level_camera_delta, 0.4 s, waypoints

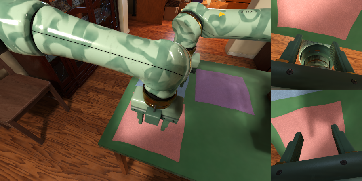R 141 342 346, 1 100 1, 95 0 -32, 56. L 48 342 176, -1 100 1, 95 1 -32, 56. Base. Head -6 49. Camera 488, 0 75 66, 100 0 0

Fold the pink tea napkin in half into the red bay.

R501500500500500500500 L501500500500500500500 B501508500
